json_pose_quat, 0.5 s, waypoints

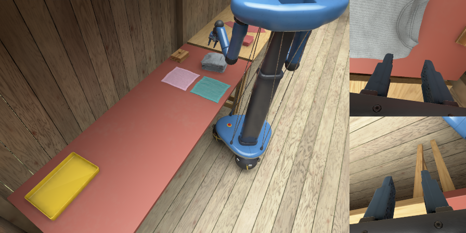R 360 -212 922, 16 -1 -99, -73 67 -13, 41. L 441 352 990, 24 17 -96, 38 89 25, 45. Base. Camera -1462 639 2055, 69 3 -73, 1 -100 -3
{"right": {"position": [0.360, -0.212, 0.922], "rotation": [0.070, -0.403, 0.912, -0.039], "gripper": 0.041}, "left": {"position": [0.441, 0.352, 0.990], "rotation": [0.100, 0.206, 0.967, 0.110], "gripper": 0.045}, "base": [0.000, 0.000, 0.000]}

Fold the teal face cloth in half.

{"right": {"position": [0.344, -0.168, 0.933], "rotation": [0.069, -0.567, 0.820, -0.047]}, "left": {"position": [0.389, 0.236, 0.968], "rotation": [0.071, 0.468, 0.876, 0.091], "gripper": 0.042}}
